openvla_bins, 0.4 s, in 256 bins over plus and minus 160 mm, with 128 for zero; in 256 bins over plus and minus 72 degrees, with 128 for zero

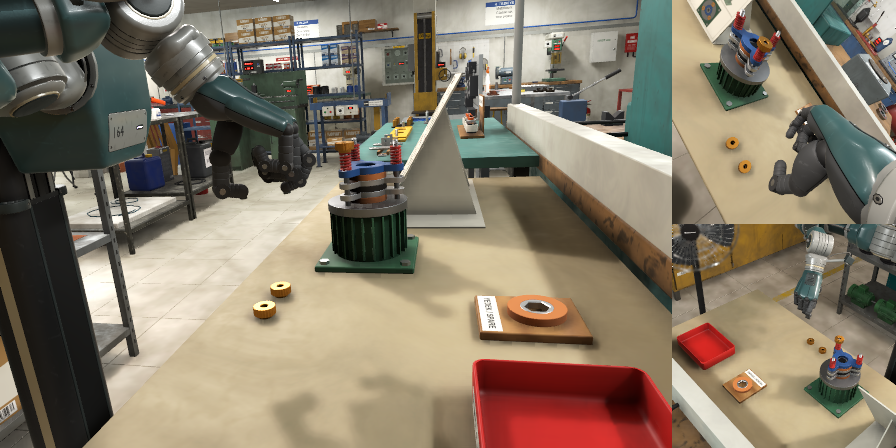R -78 -27 543, 6 96 28, 95 -14 28, 21, tips 16 21 106, 17 72 107, 7 44 74, -10 40 66, -21 39 60. Base. Camera 264, -7 -96 -28

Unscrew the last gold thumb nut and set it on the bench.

150 87 149 131 186 145 57 128 128 128 128 128 128 128 128 128 128 128 128 128 128 128 128 128 128
